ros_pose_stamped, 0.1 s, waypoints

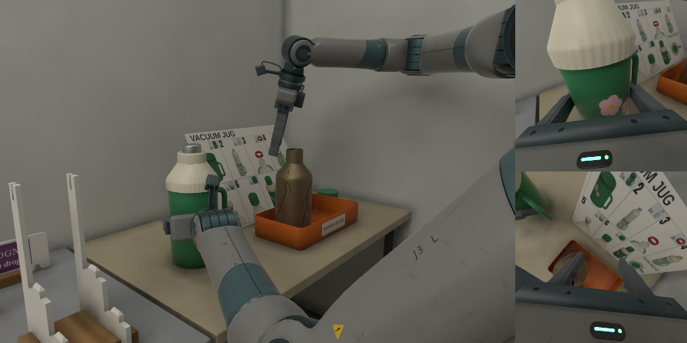R 579 -517 234, 25 -12 -96, 16 -97 16, 84. L 705 -258 91, 59 -77 -24, -80 -61 0, 109. Camera 295 502 387, 31 -93 -21, -95 -31 0
right_pose: {position: {x: 0.5791, y: -0.5169, z: 0.2343}, orientation: {x: 0.986, y: 0.088, z: 0.119, w: 0.070}}
right_gripper: {position: 0.0835}
left_pose: {position: {x: 0.7046, y: -0.2583, z: 0.0906}, orientation: {x: 0.705, y: -0.350, z: 0.553, w: 0.273}}
left_gripper: {position: 0.1090}

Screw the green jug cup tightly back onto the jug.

right_pose: {position: {x: 0.5395, y: -0.6009, z: 0.1956}, orientation: {x: 0.988, y: 0.125, z: 0.062, w: 0.059}}
right_gripper: {position: 0.0896}
left_pose: {position: {x: 0.7043, y: -0.2582, z: 0.0905}, orientation: {x: 0.704, y: -0.348, z: 0.554, w: 0.276}}
left_gripper: {position: 0.0990}
